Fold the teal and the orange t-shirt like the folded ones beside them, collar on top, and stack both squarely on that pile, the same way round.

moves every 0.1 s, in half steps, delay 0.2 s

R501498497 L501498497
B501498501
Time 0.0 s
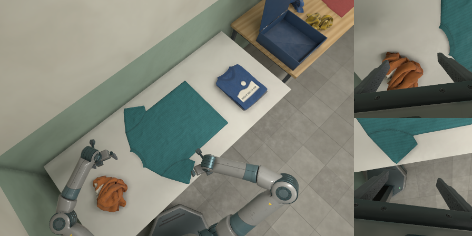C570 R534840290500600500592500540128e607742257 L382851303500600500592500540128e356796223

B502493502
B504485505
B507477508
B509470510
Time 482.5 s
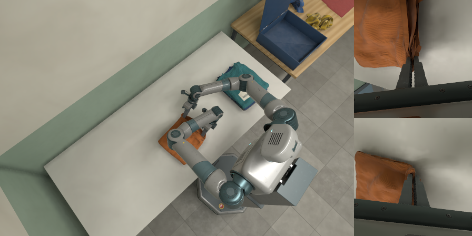C570 R508893396473591470560541569005e610827430 L542894360476593472561537570007e493810328

L500494496
hold
R501498497
hold
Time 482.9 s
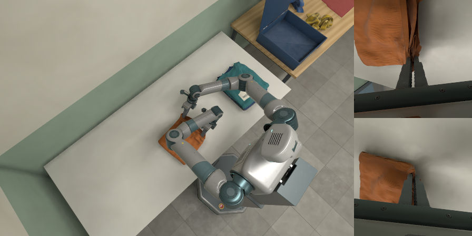C570 R507891395473591469560541569005e609827430 L541891359476593472561537570007e492809328

hold
R500496496 L500496496
R500494496 L498494496
R496488493502500499500 L496490493502500499500
R492484490 L494486489
R491478487504500498500 L492480486
R489474483504500498500 L490476485504500498500
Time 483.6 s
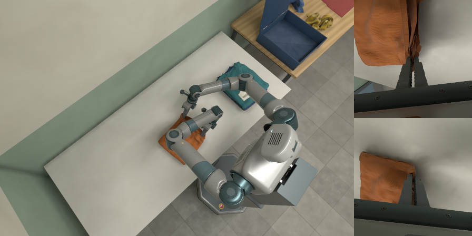C570 R507890395473591470560541569005e609826430 L541891359476593472561537570007e492808327

R485468481504500495500 L486470483
R484462479504500495500 L485464481503500496500e467474482
R480456477504500495500e459474500 L483458477503502496500
R479450475506500494500 L481452474504500495500
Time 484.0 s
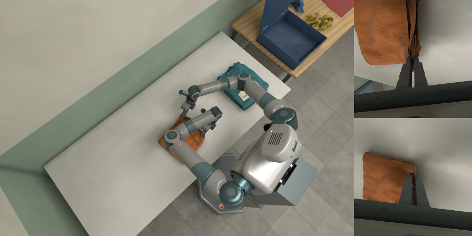C570 R505886393474592471560538570005e606825430 L539887357477594473561535571007e488806325

R476442470506500494500 L480446472504500495500
R476436470508500493500 L479440470506500494500e456444474
R474430466508500493500 L478434469506500494500e454426475
R474424466510500492500 L476430470506500494500e452420472
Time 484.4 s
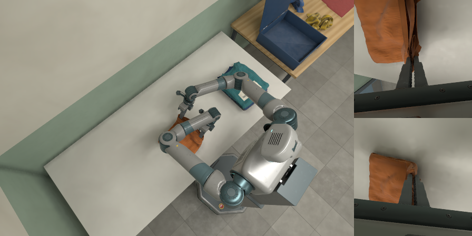C570 R502880390477594474561535571005e599820430 L537881354479595475562532571007e482801321

R475420468510500492500 L478426469506500494500e456436465
R476420470510500492500 L479424470506500494500e458446461
R476416470509500491500 L479422470506500494500
R477414471509500491500 L480420472508502493500
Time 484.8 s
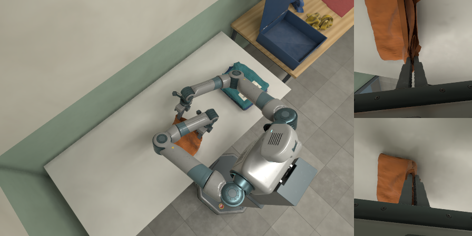C570 R498867384481596479563529572005e589814429 L533869349482596480563527573007e475790317

R477410471509502491500 L483418473508502493500
R479408470510502492500 L484414475508502493500
R479404470510502492500 L486412475507502492500
R480402472510502492500 L487410477507502492500
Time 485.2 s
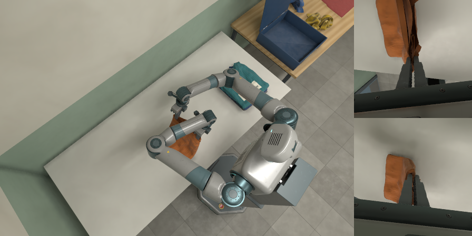C570 R494856380485597483564523573005e579805426 L529858345485597483564522573007e469782310

R481402474510502492500 L488412479509502491500
R485406476510502492500e446414477 L488412479510502492500
R488410479510502492500e456400483 L489418481510502492500
R493416483510504492500e465390487 L489422481507504492500
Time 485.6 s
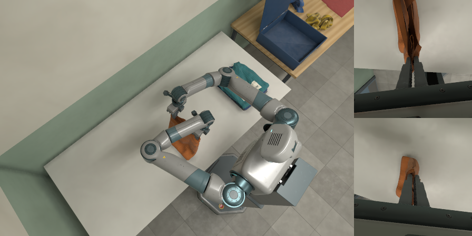C570 R490839375490599488566516573005e569795422 L527843341490599489566515573007e463773302

R500424488509510491500e472398486 L489430483507510492500
R505432493507516492500e480414488 L490436485507516492500
R513440502506524490500 L488442486506524490500
R521444509506530490500e498420496 L486446487506530490500
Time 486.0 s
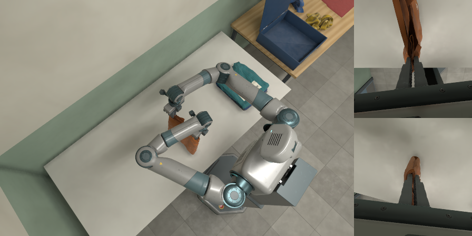C570 R488827373493600493568509573005e562778420 L525831339494600494568509573007e460765294

R529446516506536490500e508412502 L484448488504536491500
R537448521506538490500e518412508 L484450491504538491500
R544452526504538491500e523432512 L484454491504538491500
R549454530504538491500e528434514 L484456493506538490500
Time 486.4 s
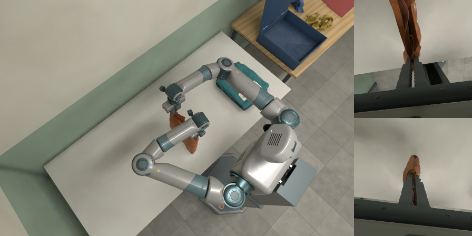C570 R490817373498600498577503563005e562765419 L522822336499600498578503563007e457761286

R551458534504538491500e531438515 L484460495506538490500
R552462533506538490500e530446513 L485462497506538490500
R554466532506538490500e531458515 L487466498506538490500
R553468530506538490500e529456511 L491470500505538493500
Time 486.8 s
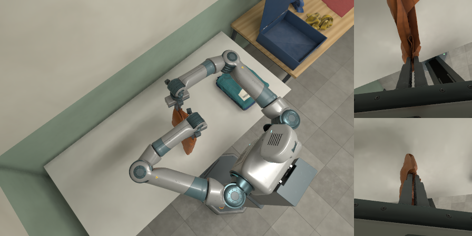C570 R497809378504600501590496543005e567753422 L519814335505600501590496543007e455760278

R554470527503538489500e534450511 L495472503504538491500
R554474523501538490500e534456511 L497474506502536492500
R555476520500536491500 L500476509501536493500
R557478516500536491500 L500478512501534493500
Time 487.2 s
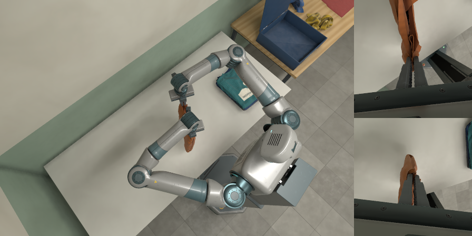C570 R504804383509600502596491525005e572745424 L516809335509600502596490525006e454761274

R561478515500536491500 L502480512499536494500
R564480513500534491500 L502480515499536494500
R566480512501534493500 L504482516501536493500
R567482509501534493500 L504482516500534491500
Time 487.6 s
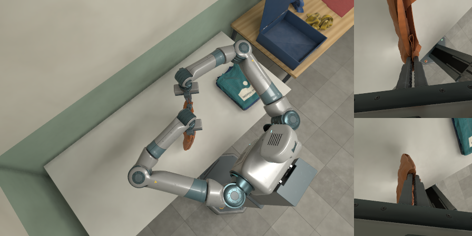C570 R514800386515599500599486503005e579740427 L516806337515599500599485502006e454762275

R567484506500536491500 L505486518501534493500e505492518
R566486504498536492500 L505486518501534493500e507478517
R565488503498534492500e551478518 L505488518499534494500e508480518
R564490504498534492500e555468513 L505490518499534494500e506490524
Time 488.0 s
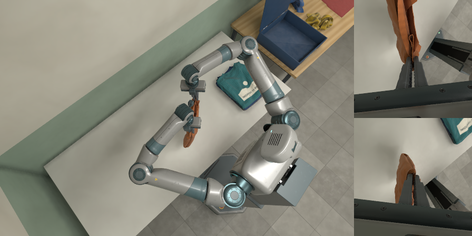C570 R524798388518598497597482483005e586738431 L516803339519598496597481483006e454763278

R563492502499534494500e554470511 L508492518499534494500e510486526
R559492499499534494500e553480514 L510492518500532496500e510478526
R558494498497530495500 L511494519498530496500e512480530
R554494495497528495500 L510494518498528496500e513486532
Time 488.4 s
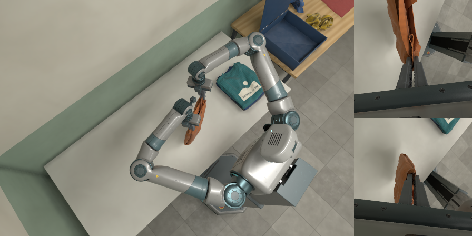C570 R534796389521597492591478465005e596734434 L517802343522597492591477465006e456759282

R550494495498526496500 L510496518498526496500e513490532
R545494495498524496500 L510496518499524498500e512490530
R540496494498522496500 L509496516499522498500e512484525
R536496494498520496500 L509496513499520498500e511486524
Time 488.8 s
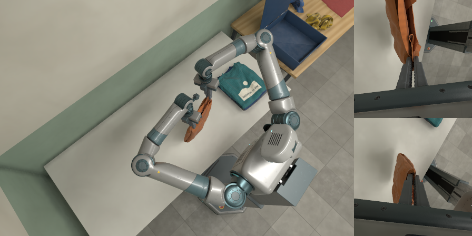C570 R543796389522597487584475451005e604732437 L518801346522597487583474451006e458756286

R533498493499516498500 L509498511499516498500e509492520
R527496494499514498500 L508498510499514498500e508496518
R522498495499512498500 L507498508499512498500
R518498495499510498500 L505498504501510497500
